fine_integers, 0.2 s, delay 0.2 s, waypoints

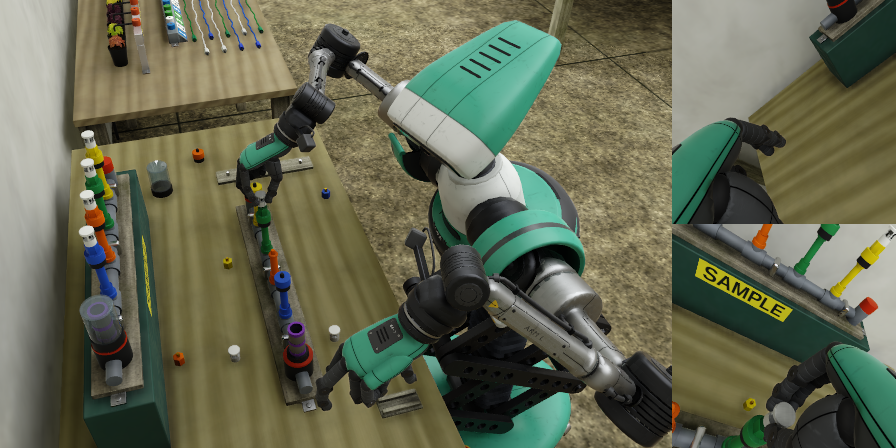R 499 -128 193, 6 8 -100, 98 -18 5, 9, tips 15 32 124, 24 55 126, 6 56 125, -10 43 56, -22 41 51. L 444 399 273, 0 0 -100, -100 0 0, 96, tips 15 12 123, 24 -105 124, 6 -106 125, -10 -40 66, -21 -39 59. Base. Camera 612 865 1001, -19 -72 -67, -96 27 -1
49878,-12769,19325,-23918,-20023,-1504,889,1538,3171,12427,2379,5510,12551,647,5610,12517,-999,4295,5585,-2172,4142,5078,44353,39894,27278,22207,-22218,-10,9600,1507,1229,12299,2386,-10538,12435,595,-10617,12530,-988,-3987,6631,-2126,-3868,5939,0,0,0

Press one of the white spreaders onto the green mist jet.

49892,-12761,18622,-24020,-20113,-1456,0,1640,4831,11920,2224,4606,12267,598,4903,12202,-1012,4323,5569,-2132,4142,5075,44320,39902,27265,22208,-22219,-7,9600,1504,1200,12308,2309,-10565,12424,601,-10619,12530,-997,-3998,6619,-2102,-3866,5927,-16,-25,-2
